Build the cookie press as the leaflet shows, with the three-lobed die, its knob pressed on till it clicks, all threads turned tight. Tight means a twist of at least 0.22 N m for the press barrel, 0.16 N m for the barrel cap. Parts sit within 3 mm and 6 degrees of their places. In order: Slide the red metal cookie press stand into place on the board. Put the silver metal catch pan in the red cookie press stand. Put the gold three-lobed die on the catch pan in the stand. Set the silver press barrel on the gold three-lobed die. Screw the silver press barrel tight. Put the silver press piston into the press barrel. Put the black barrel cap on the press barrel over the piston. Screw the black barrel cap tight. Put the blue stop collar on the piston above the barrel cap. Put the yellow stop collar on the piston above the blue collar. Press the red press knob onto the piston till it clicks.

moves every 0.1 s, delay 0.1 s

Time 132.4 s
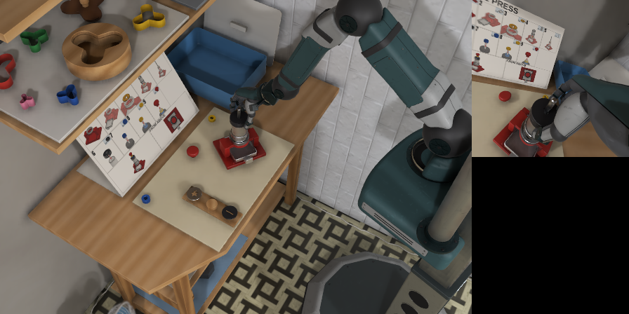C554 R498816521481597486441500581037t515511624i515582625m506544574e561688484

Rt500499500i500495500
Ri500499500
Rt500506500i500495500m500500499
Rt501513499i501489499m500500497
Rt501517499i501484498
R500500500499502501500m500500497
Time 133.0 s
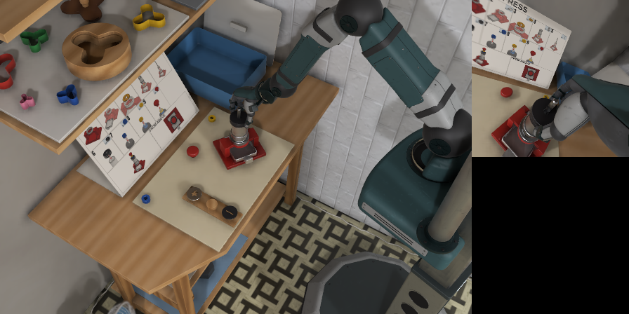C554 R498816521481597486441500581034t515512624i515579625m506544572e561688484

R501501501496508506500t501517498i502483497m500500497
R503501501493515511500m500500497
R504502501492519516500m500500497
R504502500492520519500m500500497
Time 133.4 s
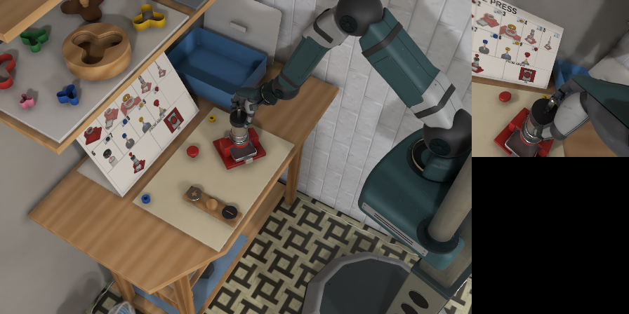C554 R498816521463591483457500590034t514512624i516578625m506544568e561689485

R504503500492519522500
R505503500493518523500m500500497
R504503500495515523500
R503503500497511520500
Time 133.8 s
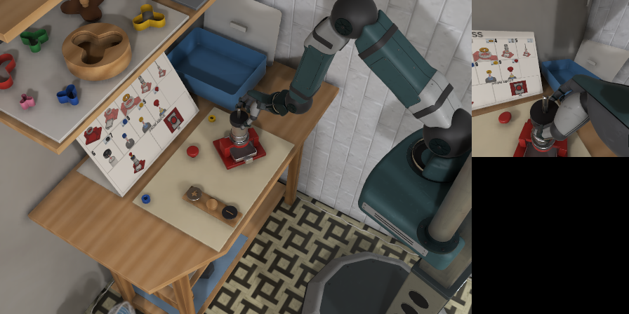C554 R499816521435575487480500598034t514513624i516578625m506544565e558695488

R502502500498506511500t503517498m500501498
hold
hold
Rt501512499i500488499
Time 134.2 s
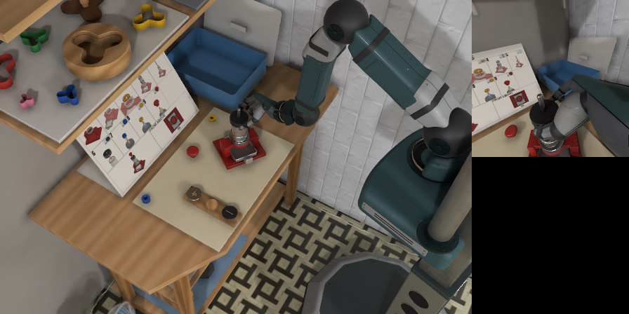C554 R499817521425565490487500599037t515511624i515580626m506545563e556698489

Rt500503500i500497500
Rt500499500i500501500m500500501
Rt500497500i501503500
Rt500497500i500503500
hold
R500499500501499498500t500497500i500504500m500499502
R498498501503493488500t501499500m500499505
R496497501505487477500i500503500m500500506
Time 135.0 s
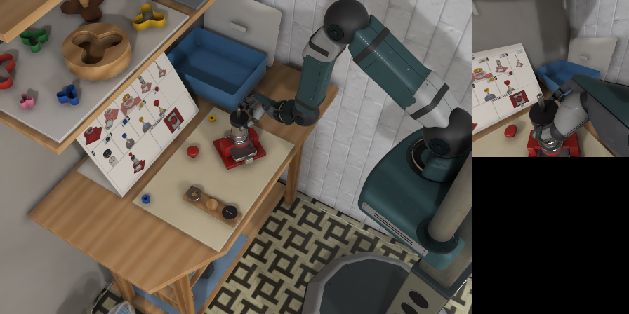C554 R499817521427568489485500599041t515508625i516583626m506544565e557696488

R495496500508480471500m500500506
R495496500510475470500m500500505
R495497500511474474500m500499504
R496498500510477481500t500504500i500496500
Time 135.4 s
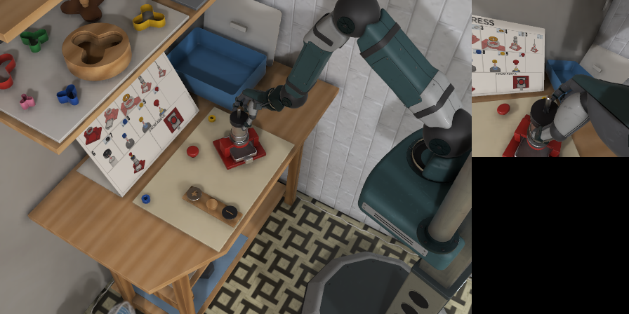C554 R498816521466592483455499589042t516508624i516585626m506544572e561688484

R498499500506487490500
Rt500504500i500496500
Rt499504500i499495500
R500500500500500500500t499499500i499495500
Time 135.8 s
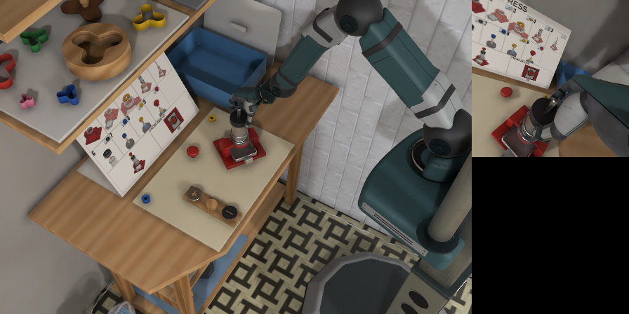C554 R498816522481597486441500581036t515511625i515580626m506543574e561688484

Ri500499500
Rt501505500i501495500
Rt501512499i502489498m500500497
R500500500499502501500t501517498i501484497
R501500500496509506500m500500497
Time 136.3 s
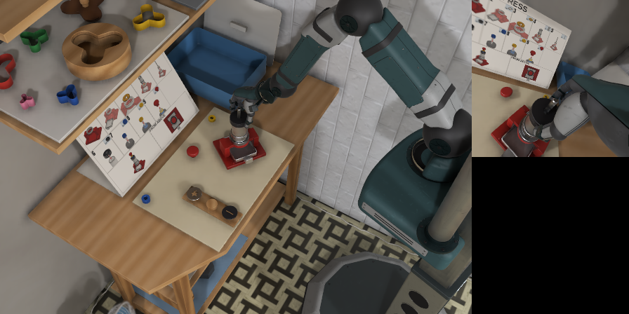C554 R498816522480597485441500581034t515512624i515578625m506543572e561688484

R503500500493516512500t501517498i501483498m500500497
R504501500492520517500t502517498m500500497
R505502500491521521500m500500497
R505503500492520524500i502483497m500500497
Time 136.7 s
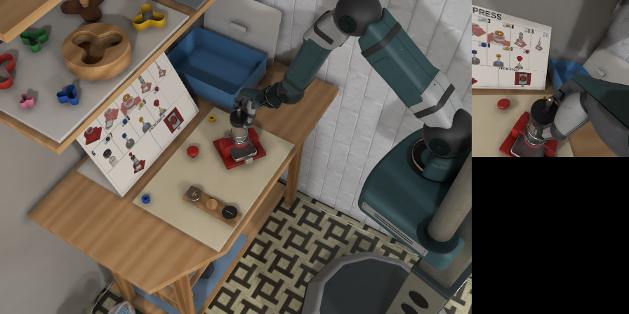C554 R498816521453587483466500594033t514513624i515578626m506543568e560690486

R504503500493518526500
R504503500494515525500m500500497
R503503500496510521500
R502502500498505512500
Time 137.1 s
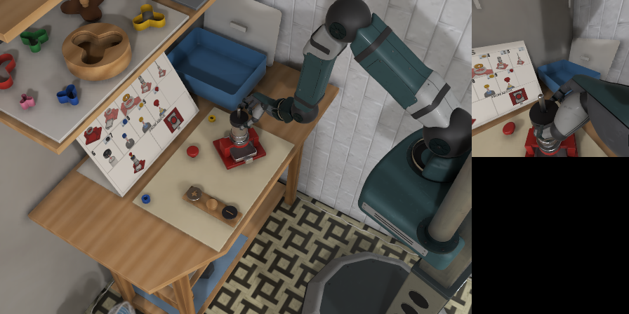C554 R499817521422562491489500599033t514512624i515578625m506543565e556699489

Rt503517498m500501498
R500500500500500501500
hold
hold
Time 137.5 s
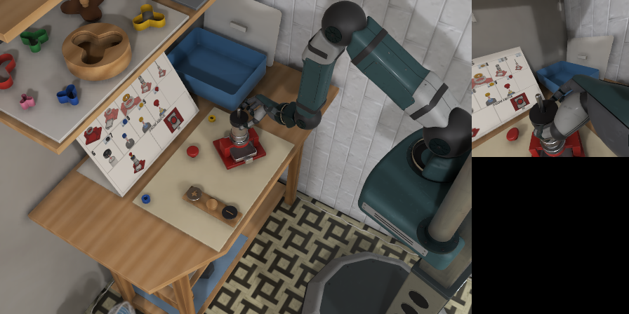C554 R499817521421561491489500599036t514511624i514580626m506544563e556700490

Rt502512499i501489499
Rt500503500i500497500
Rt500499500i500501500
Rt500496500i500503500
Rt500495500i500506500m500500501
Rt501494500i501507500m500499505
Rt501498500i500505500m500498507
Rt501500500i500502500m500499507
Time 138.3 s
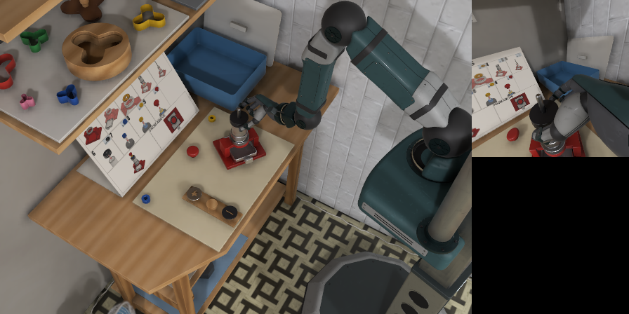C554 R499817521421561491489500599044t514506624i515586626m506543567e556700490

Rt501502500m500500506
Ri500499500m500501504
Rm500501503
hold
